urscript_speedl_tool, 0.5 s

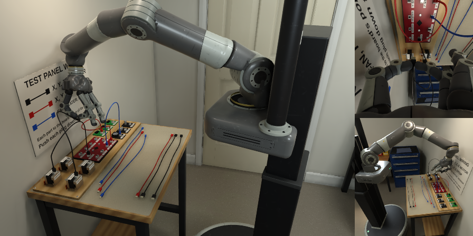R -405 507 1004, -3 95 -30, 95 -6 -29, 5, tips 0 -16 159, 30 95 176, 0 12 160, -30 95 176. Base. Camera 694, 0 45 89, 100 1 0

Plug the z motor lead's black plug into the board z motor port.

speedl(in_tool([0.037, -0.023, 0.190, 0.02, -0.08, -0.06]), a=5)
rq_move(255)
set_thumb([0.000, 0.000, 0.000])
set_index([0.000, 0.000, 0.000])
set_middle([0.000, 0.000, 0.000])
set_ring([0.000, 0.000, 0.000])
set_base([0.000, 0.000, 0.000])
